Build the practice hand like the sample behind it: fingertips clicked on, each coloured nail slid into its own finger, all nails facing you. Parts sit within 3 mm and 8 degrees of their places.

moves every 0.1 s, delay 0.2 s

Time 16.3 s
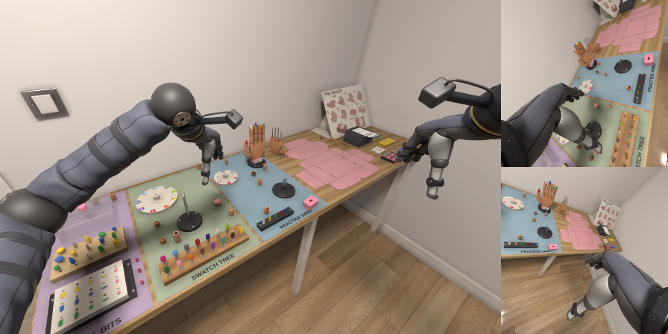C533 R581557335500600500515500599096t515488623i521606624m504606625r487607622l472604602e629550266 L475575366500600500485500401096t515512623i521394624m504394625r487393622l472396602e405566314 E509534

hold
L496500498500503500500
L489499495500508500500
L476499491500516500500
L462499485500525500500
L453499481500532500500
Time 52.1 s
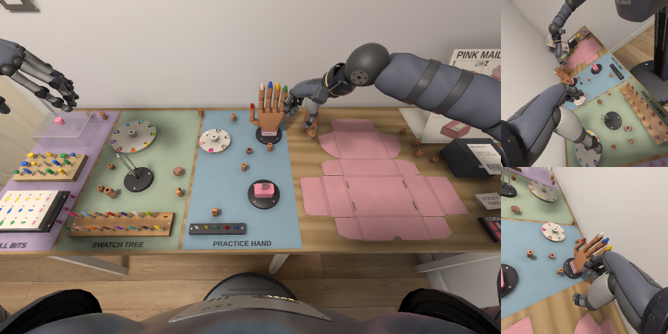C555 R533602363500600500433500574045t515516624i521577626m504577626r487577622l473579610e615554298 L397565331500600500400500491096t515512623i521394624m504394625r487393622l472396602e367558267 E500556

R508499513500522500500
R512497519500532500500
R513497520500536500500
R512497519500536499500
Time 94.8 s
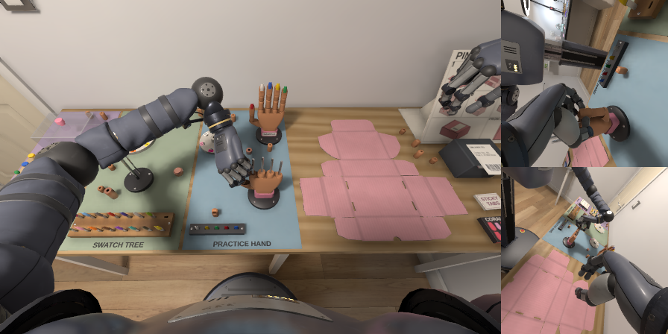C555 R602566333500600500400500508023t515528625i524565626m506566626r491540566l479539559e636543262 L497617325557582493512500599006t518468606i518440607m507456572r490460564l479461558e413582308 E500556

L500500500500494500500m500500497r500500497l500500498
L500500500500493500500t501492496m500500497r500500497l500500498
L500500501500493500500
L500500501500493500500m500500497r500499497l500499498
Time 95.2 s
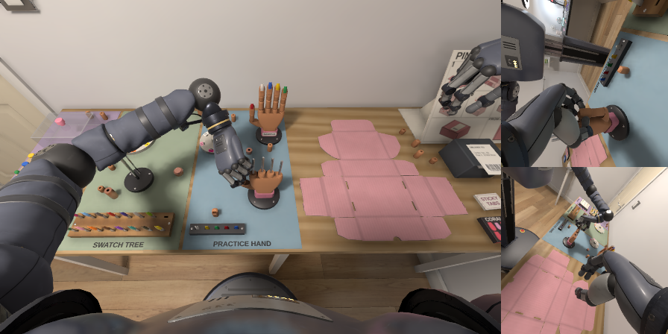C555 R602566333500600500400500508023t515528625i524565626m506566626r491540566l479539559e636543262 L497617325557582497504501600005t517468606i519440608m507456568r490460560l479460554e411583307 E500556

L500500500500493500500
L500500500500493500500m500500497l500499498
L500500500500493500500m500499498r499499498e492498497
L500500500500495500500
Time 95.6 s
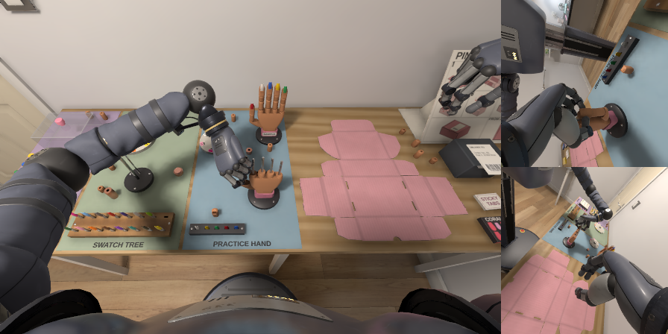C555 R602566333500600500400500508023t515528625i524565626m506566626r491540566l479539559e636543262 L497617325557582503495501600005t518468606i519440608m507456565r490459558l479459552e408583305 E500556

L500501500501499500500
L500501500500503500500m500500499r500498499l500499499
L500500500500506500500
L500500500500506500500
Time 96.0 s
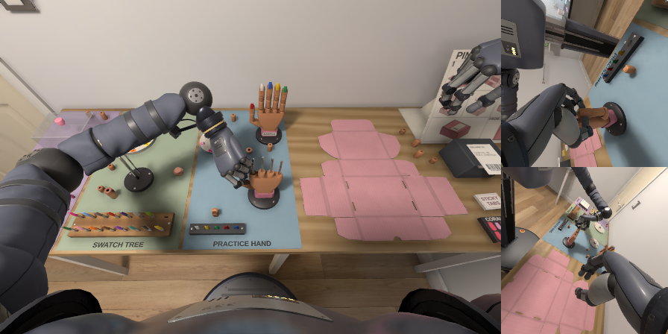C555 R602566333500600500400500508023t515528625i524565626m506566626r491540566l479539559e636543262 L497617326557582506490500600006t518468606i519440608m507455563r490458556l478459551e406582304 E500556

L500500500500506500500
L500501500500505500500t500494497i501508496
L500500500500503500500t500498499i500503499
Lt500501500i500499500
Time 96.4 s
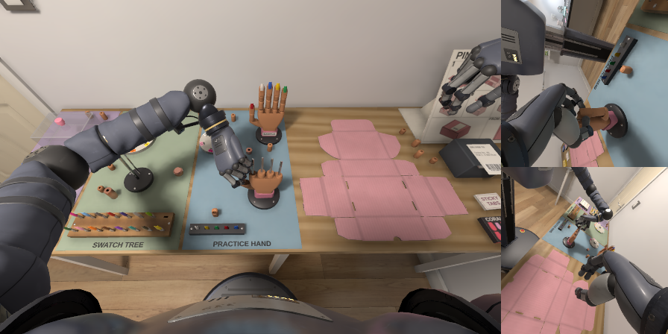C555 R602566333500600500400500508023t515528625i524565626m506566626r491540566l479539559e636543262 L497617325557582500499500600006t518468606i519440608m507455562r490457556l478458551e409582306 E500556

Lt500503500i500498500
Lt500504500i500497500
Lt500505500i500496499
Lt499503500i499495499m500501505r500502504l500502504
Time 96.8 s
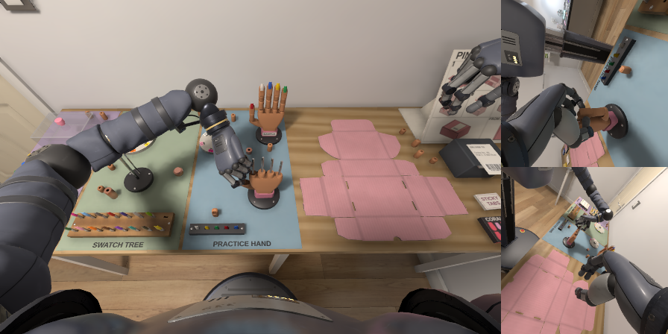C555 R602566333500600500400500508023t515528625i524565626m506566626r491540566l479539559e636543262 L497617325557582499501500600008t518470606i518438609m507455562r490457556l478458551e409582306 E500556

Lt499502500m500501506l500501503
Lm500499507r500502507l501502506
L500497500m500500506r500500504l501500503
L500493500m500500505r500500502l500500503
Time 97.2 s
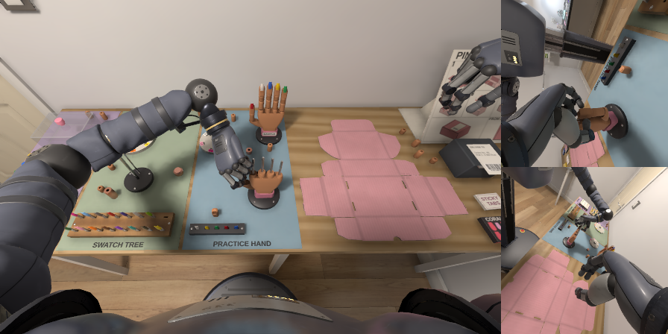C555 R602566333500600500400500508023t515528625i524565626m506566626r491540566l479539559e636543262 L497617325557582499501500600014t517474606i517433608m507456567r490459559l478459554e409582306 E500556

L500486500m500501504r500500502l500500502
L500482499
L500485499r500500502
L500491500r500500502l500500501
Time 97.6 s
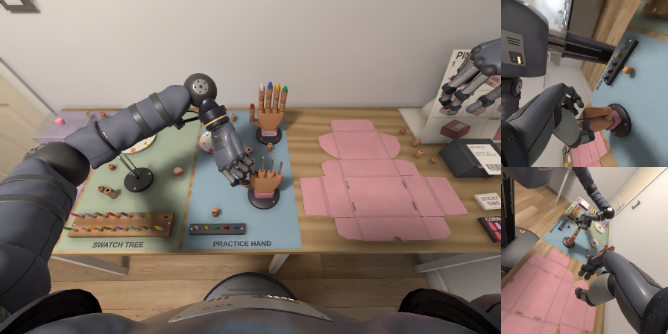C555 R602566333500600500400500508023t515528625i524565626m506566626r491540566l479539559e636543262 L497612325557582499500500600015t517474606i517432608m507456574r490459563l478460558e409581307 E500556

L500495500
L500498500r500501501
Ll501501501
hold
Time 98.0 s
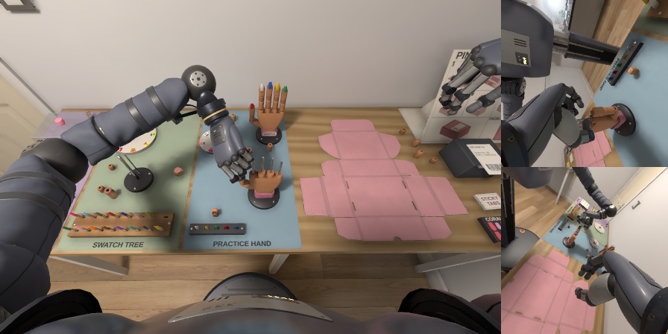C555 R602566333500600500400500508023t515528625i524565626m506566626r491540566l479539559e636543262 L497609325557582499500500600015t517474606i517432608m507456574r490459565l478460559e409579308 E500556

hold
R494503502 L500493500
R487508505i500501500 L500484500
R476515511501499500500 L499474500e498485505
R466522516502499500500t500499500 L497466500500499500500
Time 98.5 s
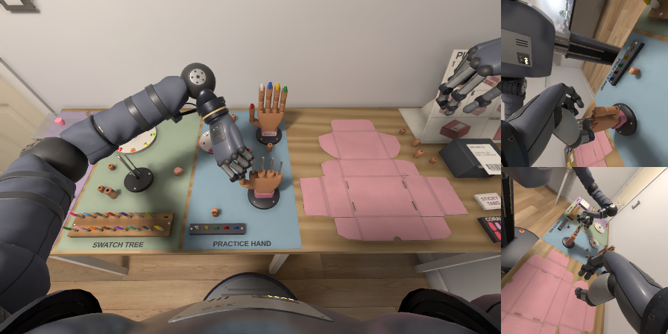C555 R600567333500600500400500508023t515528625i524565626m506566626r491540566l479539559e636543262 L497607325557582499500500600015t517474606i517432608m507456574r490460566l479461560e409579308 E500556

R457527519503499500500 L488464500499494502500
R452530520503498500500m500501500e492501522 L476467500498489504500
R450531521503498500500e490500525 L461471502497482506500
R449531521503499500500i500501500 L449475502496475508500
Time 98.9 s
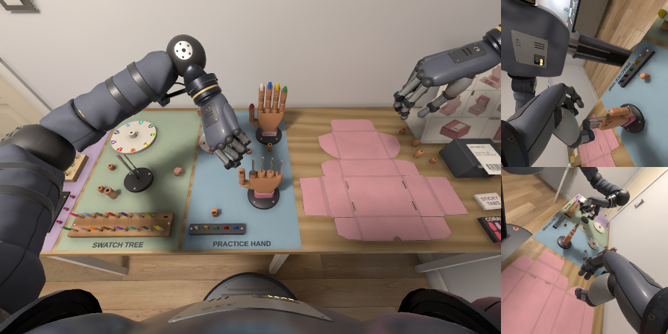C555 R585577340500600503400500506024t515527625i524566626m506566626r491540566l479539559e634544268 L493593325555583502494501600015t517474606i517432608m507456574r490460566l479461560e407572309 E500556

R449531521503499500500 L443479502496472510500
R450531521503498500500 L441483502495471510500e455480463
R451531522504498500500 L441485503494471509500e459481460
R451532522504499500500 L441485503494471509500e465482460
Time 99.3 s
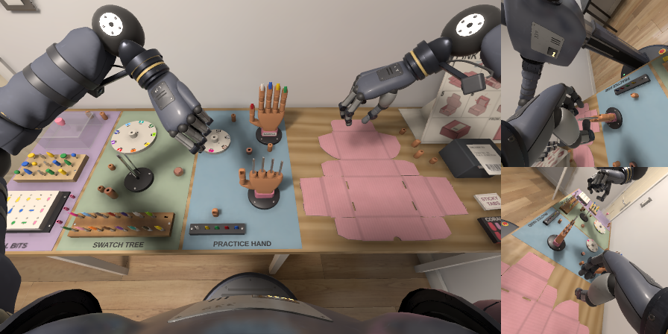C555 R563591350500600506400500504025t515527625i524567626m506567626r491540566l479539559e629546280 L471583327541590516458503591015t517474606i517432608m507456574r490460566l479461560e390565299 E500556

R451532522503499500500 L441486504493471509500e472484463
R451531522503499500500e469510534 L441486504492471507500e477486464
R451531522504498500500e466511532 L441485504491471506500e481488466
R452532522e464514530 L441485505490471506500e485488468
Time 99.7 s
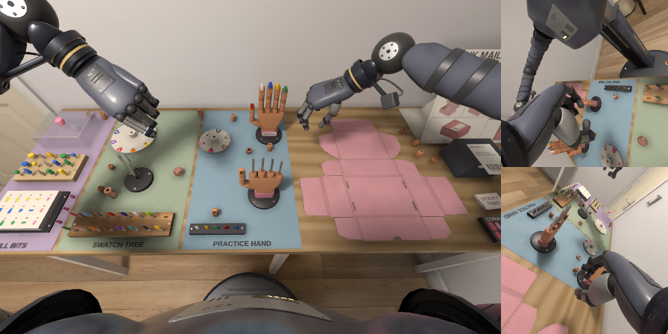C555 R542604359500599510400500501025t515527625i524567626m506567626r491540566l479539559e618549296 L444576328520596520423503563015t517474606i517432608m507456574r490460566l479461560e374556281 E500556

R457534519503499500500e464517526 L441486505490471505500
R464534516503499500500e468517520 L441486505490471504500
R478533511e478517511 L446487505490474504500
R491530505e487517505 L453489504492477504500
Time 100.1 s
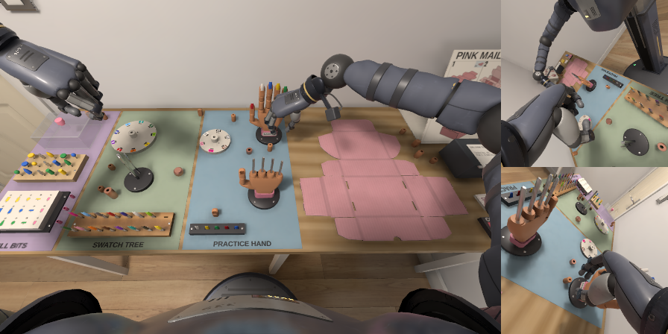C555 R522619368500599514400501499025t515527625i524567626m506567626r491540566l479539559e602555308 L417570330506599511403504523015t517474606i517432608m507456574r490460566l479461560e367551267 E500556

R498522502501500501500e495511501 L467492503494484503500
R500515500e498507500 L481494502497490502500
R501508500e500505499 L492497501
R501505500
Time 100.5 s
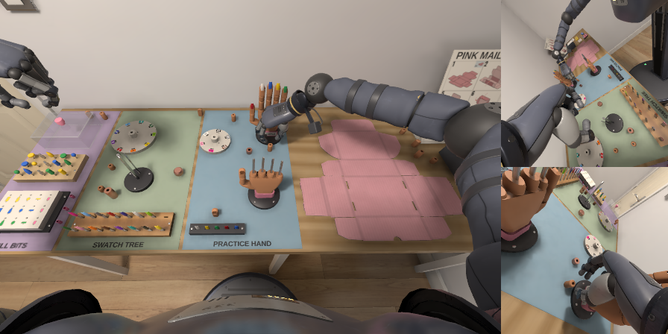C555 R517630370500599515400500498025t515527625i524567626m506567626r491540566l479539559e595562312 L399566331501600501400501493015t517474606i517432608m507456574r490460566l479461560e365549262 E500556

L500501500500500500500
hold
R500500500
hold
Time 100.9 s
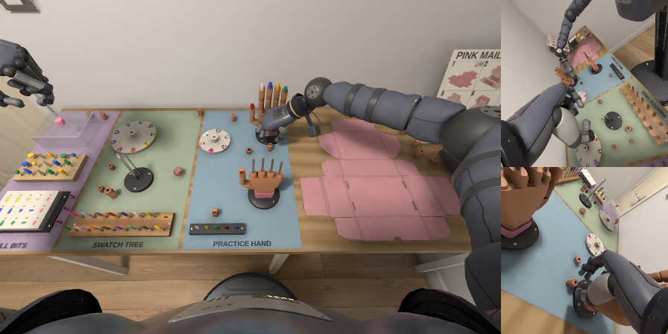C555 R517632370500599516400500498025t515527625i524567626m506567626r491540566l479539559e595564312 L398566331500600500400500490015t517474606i517432608m507456574r490460566l479461560e365549262 E500556

hold
R500507499
R501514499t500502499i500498499m500498499
R501516499t501506499i500496499m500496499r499500499l500500499
R500514500t500501500i500499500m500499500r499500500l501500500
R500509500t500503500i500498500m500499500r500500499
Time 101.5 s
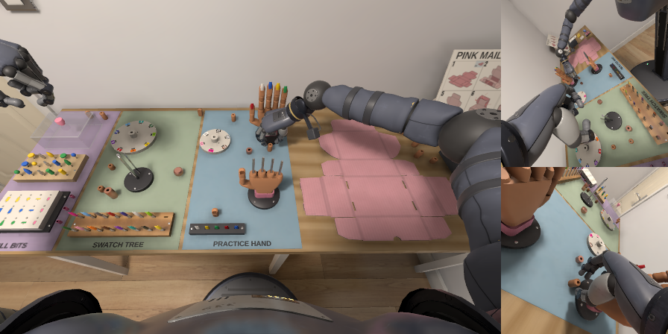C555 R518635370500599516400500498024t515527624i524567626m506567626r491540566l479539559e595565311 L398566331500600500400500490015t517474606i517432608m507456574r490460566l479461560e365549262 E500556

Rt500504499i500498499m500498499r500500497l500500498
Rt500499500i500499500m500499500r500500501l500500501
Rt500502500i500497500m500496500l500500501
Rt500502501
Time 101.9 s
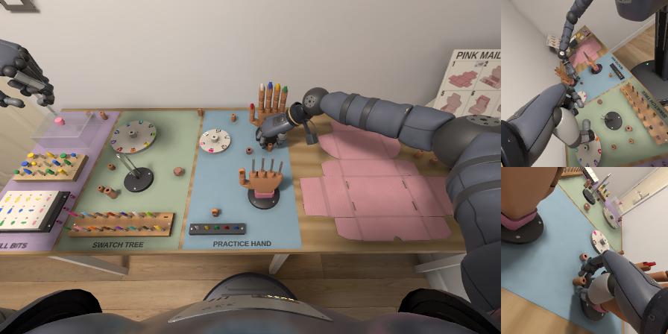C555 R518639370500599516400500498017t515532624i524564625m506564625r490540565l479539559e594568311 L398566331500600500400500490015t517474606i517432608m507456574r490460566l479461560e365549262 E500556

Ri500496500m500496500
Rt500504500i500496500m500496500
Rt500502499i500499500m500499500r500500499
Rt500503498r500500497l500500498
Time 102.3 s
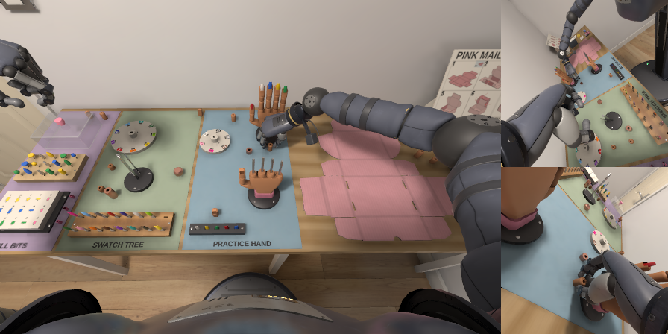C555 R518639370500599516400500498012t515533625i524561625m506560625r490540566l479539560e594568311 L398566331500600500400500490015t517474606i517432608m507456574r490460566l479461560e365549262 E500556

Rt500506498i499498499m500498499
Rt500505499i499497499r500500497l501500497
Rm500497499r500501497
Rl500501498
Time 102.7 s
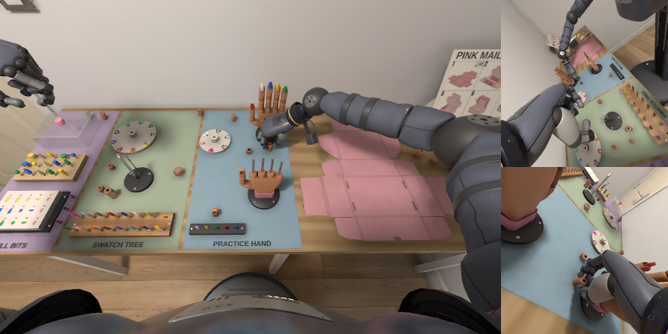C555 R518639370500599516400500498011t515534624i524561625m506560625r490540564l478539558e594568311 L398566331500600500400500490015t517474606i517432608m507456574r490460566l479461560e365549262 E500556

Rt501504499
R500499500
R500493500
R500485500
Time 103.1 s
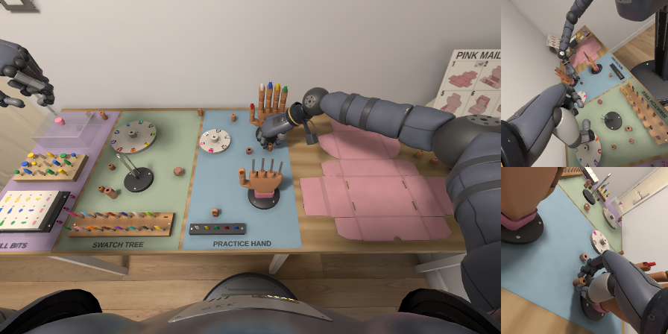C555 R518639370500599516400500498010t515534624i524560625m506559625r490541561l478540556e594568311 L398566331500600500400500490015t517474606i517432608m507456574r490460566l479461560e365549262 E500556

R500474500
R500465498500502499500e508477500
R499461489500511499500e515466497
R497461480500520500500
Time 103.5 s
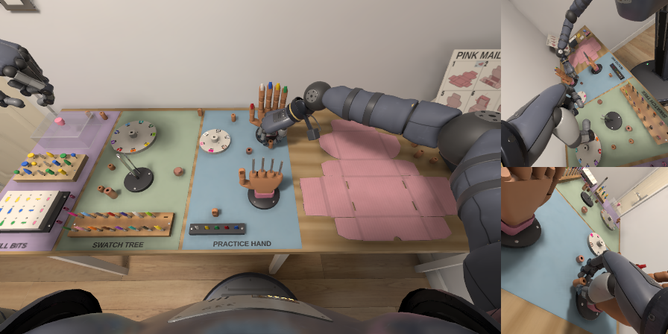C555 R518633370500599516400500498010t515534624i524560625m506559625r490541561l478540555e595565311 L398566331500600500400500490015t517474606i517432608m507456574r490460566l479461560e365549262 E500556

R497467475500524500500 L500499499
R497474474499525500500t500505499i500497499r500500499l501500499
R497478474499526501500t500506499i499496499e511483492
R496477473499528501500r500501498e509496493
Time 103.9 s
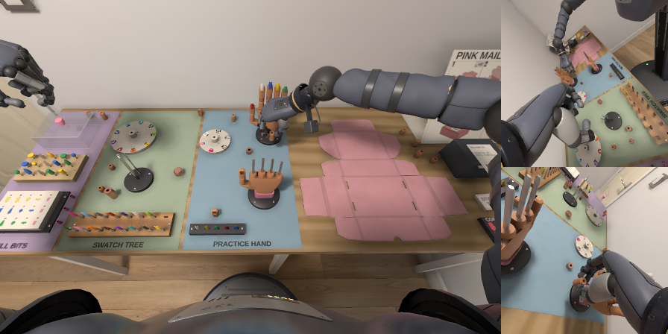C555 R517617363505599516403501523010t515534624i524560625m506559625r490541561l478540555e602549309 L398566331500600500400500491015t517474606i517432608m507456574r490460566l479461560e365549262 E500556

R497476472500530500500m500497499l500500499e503497497
R496474470500533500500
R496471469500535500500
R496472467500535500500
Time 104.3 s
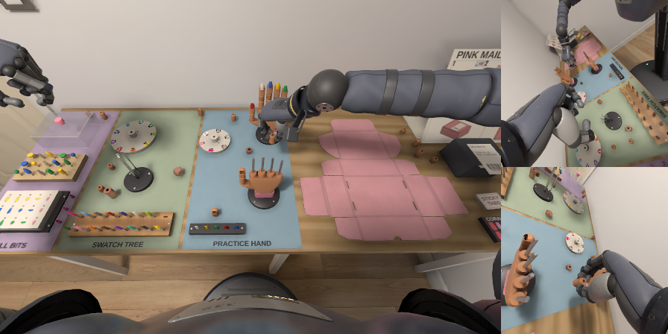C555 R516606350510599512420501560010t515534625i523560625m506559625r490542559l479540554e606544306 L398565331500600500400500490015t517474606i517432608m507456574r490460566l479461560e365549262 E500556

R495472467500534500500
R495473468499534500500
R496475470499532499500e462477516
R497482476499525499500e468479511
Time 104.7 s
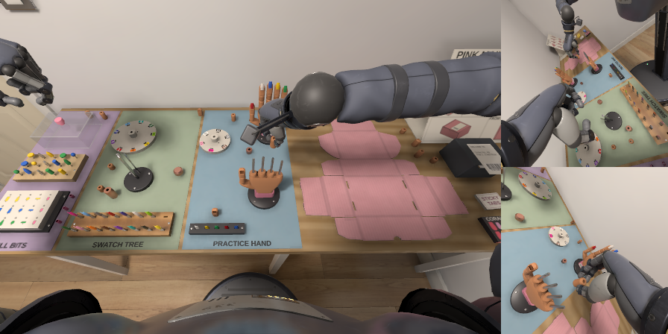C555 R514593334514599506465499594010t515534625i523560625m506559625r490542559l478540554e595536312 L398565331500600500400500490015t517474606i517432608m507456574r490460566l479461560e365549262 E500556

R498490483499517499500e477481506
R500499491499509499500e486486502
R500505498t501505498i500497499m500498499e493490500
R500506500
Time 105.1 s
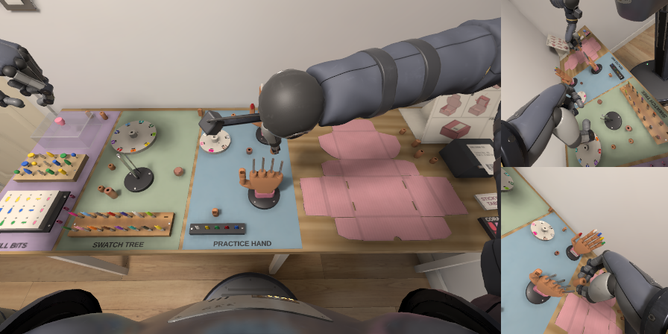C555 R513586326515599501496499600010t515534625i523560625m506559625r490542559l478540554e587530315 L398566331500600500400500490015t517474606i517432608m507456574r490460566l479461560e365549262 E500556

R500503500t501505499r500500501
Rl500500501
R500501500
hold
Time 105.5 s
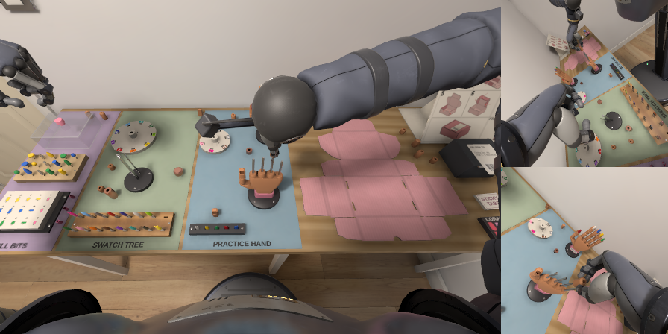C555 R513588325516599500498500600010t515534624i524560625m506559625r490542559l478540554e585527315 L398566331500600500400500490015t517474606i517432608m507456574r490460566l479461560e365549262 E500556

hold
hold
R501503500499500502500
R501507500499500503500
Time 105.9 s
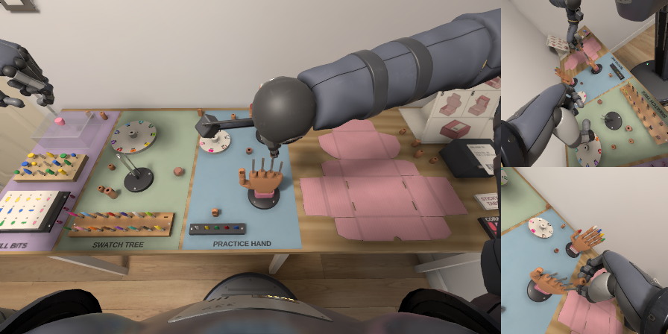C555 R513588325516599500498500600010t515534625i524560625m506559625r490542560l478540555e585528315 L398566331500600500400500490015t517474606i517432608m507456574r490460566l479461560e365549262 E500556

R501510500
R501511500500500501500
R500516500500500501500
R500522500
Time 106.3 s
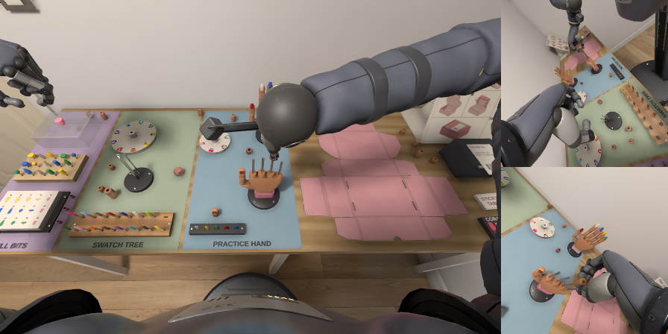C555 R513592325513599499498501600010t515534625i524560625m506559625r490542560l478540555e586530315 L398566331500600500400500490015t517474606i517432608m507456574r490460566l479461560e365549262 E500556

R500525500
R501525500
R501520500
R500513500e498505502
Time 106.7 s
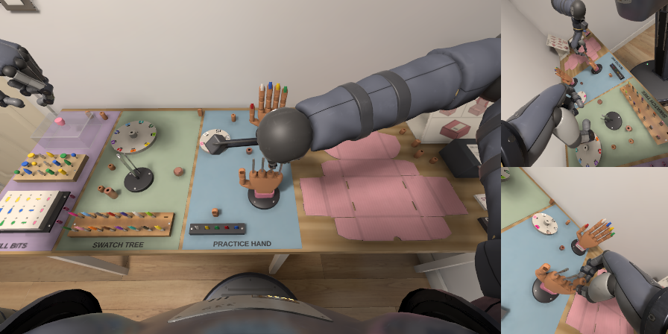C555 R513601325512599499498501600010t515534625i524560625m506559625r490542560l478540555e586536316 L398566331500600500400500490015t517474606i517432608m507456574r490460566l479461560e365549262 E500556

R500507499
hold
hold
hold
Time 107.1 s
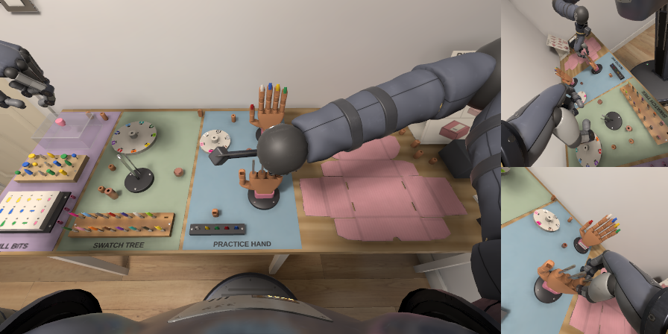C555 R514607325512599499498501600010t515534625i524560625m506559625r490542560l478540555e585540317 L398566331500600500400500490015t517474606i517432608m507456574r490460566l479461560e365549261 E500556

Rt500503499i500499500m500499500
Rt499500500i500499500m500499500
Rt500498500i500502500m500502500
Rt500497500i500503500m500503500
Rt500496500i500504500m500504500
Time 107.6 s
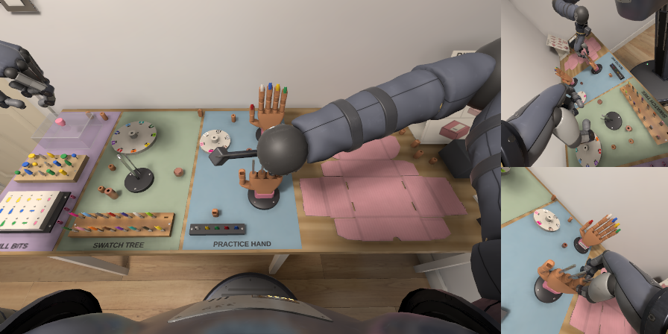C555 R514607325512599499498501600011t515534625i524560626m506559625r490542560l478540555e585540317 L398566331500600500400500490015t517474606i517432608m507456574r490460566l479461560e365549261 E500556

Rt500495500i500504500m500505500r500499501l500500501
Rt500497500i500502500r500500502l500500502
Rr500500503
Rr500500502l500500502
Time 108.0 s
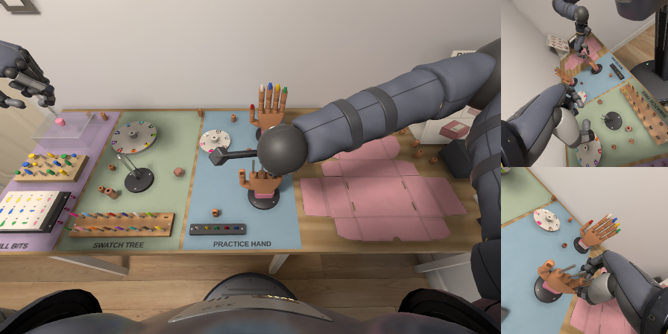C555 R514607325512599499498501600019t515529625i524564625m506563625r490542560l478540555e585540317 L398566331500600500400500490015t517474606i517432608m507456574r490460566l479461560e365549261 E500556

Rr500500502
R500496500r500500502l500500502
R500488500
R500480500r500499501l501500501
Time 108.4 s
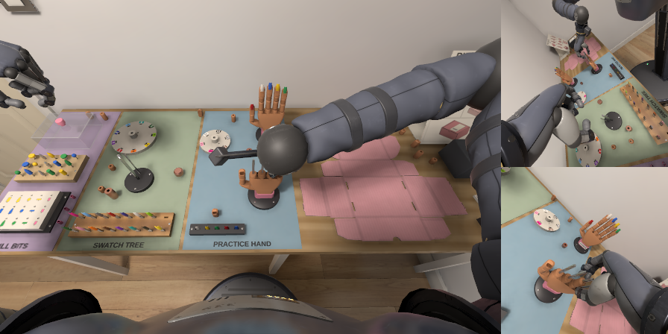C555 R514607325512599499498501600022t515528625i524565625m506565625r490542563l478540558e585540317 L398566331500600500400500490015t517474606i517432608m507456574r490460566l479461560e365549261 E500556

R500472500r500499501l501499501
R503475501500501500500
R509485502500502500500r500499501
R521496506500506500500i500501500e518496491
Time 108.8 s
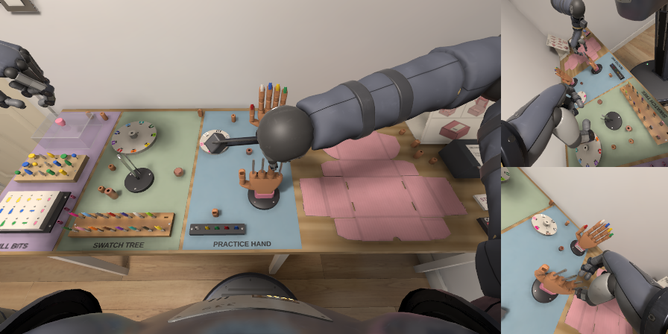C555 R514597325512599500499501600022t515528625i524565625m506565625r490541565l479539559e586535316 L398566331500600500400500490015t517474606i517432608m507456574r490460566l479461560e365549261 E500556

R536503511500510501500e531500484
R549508514500514502500m500501500
R558510516501516502500
R562512517501517501500t500499500
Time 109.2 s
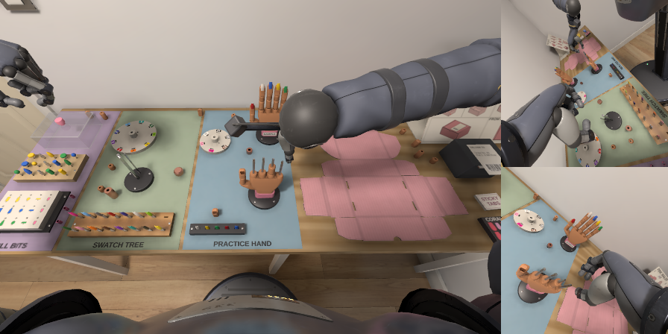C555 R528596329511599498513501599023t515528625i524566625m506566625r490540566l479539560e600534309 L398566331500600500400500490015t517474606i517432608m507456574r490460566l479461560e365549262 E500556

R562513518501518501500e542512466
R562512518501518501500i500501500m500501500e537508464
R562511518501518501500e531509465
R562511518501518501500e526510467
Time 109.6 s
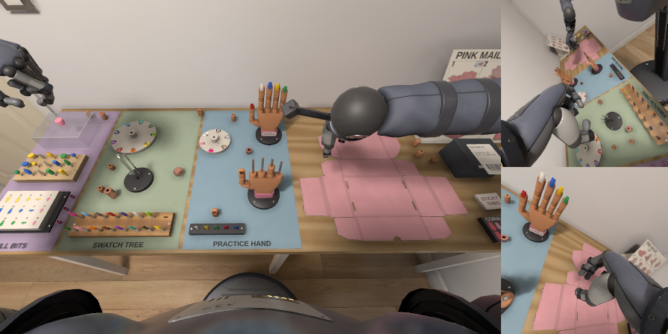C555 R551601336508600497535500594024t515527625i524566625m506566625r490540566l479539560e614539298 L398566331500600500400500490015t517474606i517432608m507456574r490460566l479461560e365549262 E500556

R563512518501518501500e522509469
R563513518501518501500e518509472
R562512518501518501500e515508475
R562511518502517501500e509507482
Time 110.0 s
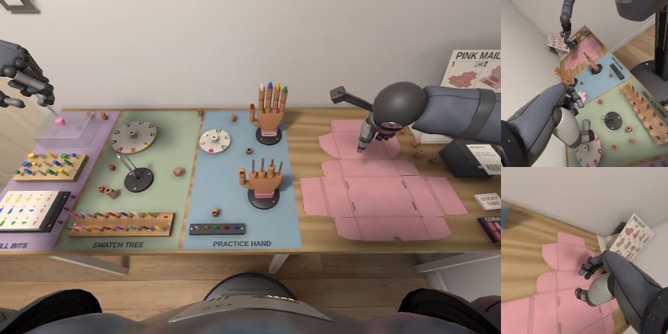C555 R579606344505600496559501581025t515527625i524567625m506567625r490540566l479539560e627542283 L398566331500600500400500490015t517474606i517432608m507456574r490460566l479461560e365549262 E500556

R562511518502518500500e508505485
R562512517502518500500e504504492
R562512517502518500500
R562512518502518501500
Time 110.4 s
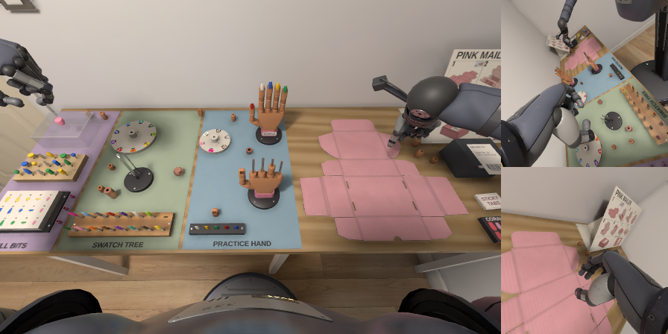C555 R606611352502600497579500562025t515527625i524567625m506567625r490540566l479539560e632545274 L398565331500600500400500490015t517474606i517432608m507456574r490460566l479461560e365549262 E500556

R561513518502518501500
R556515517502516500500
R547518514501513500500e494505515
R532523510501509500500e492505516
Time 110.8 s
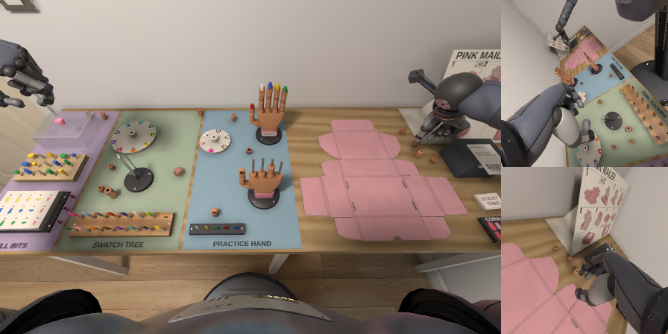C555 R633617360500600499592501539025t515527625i524567625m506567625r490540566l479539560e632548274 L398566331500600500400500490015t517474606i517432608m507456574r490460566l479461560e365549262 E500556

R516527506501505499500
R504527503501502499500
R500520501
R499512500
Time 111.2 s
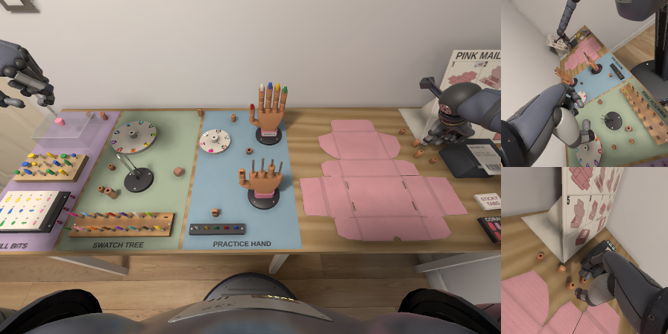C555 R645628363500600499596500527025t515527625i524567625m506567625r490540566l479539560e629551280 L398566331500600500400500490015t517474606i517432608m507456574r490460566l479461560e365549262 E500556

R499507500
R499504500
hold
hold
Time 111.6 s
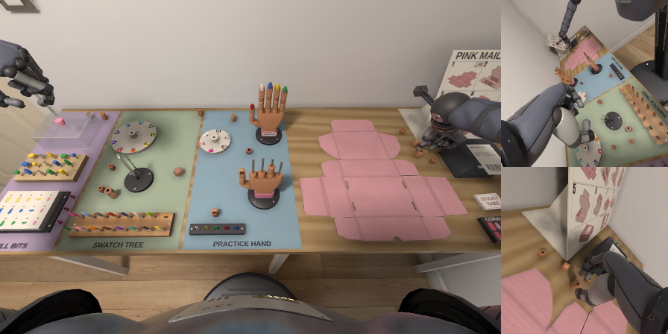C555 R645633364500600500596500527025t515527625i524567625m506567625r490540566l479539560e628553282 L398566331500600500400500490015t517474606i517432608m507456574r490460566l479461560e365549262 E500556

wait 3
R500506500
R500513500t500502500i499497500m500497500
R500515500t501506498m500498499r500500499l500500499
R500513500t500502500i500498500m500498500r500501500l501500500
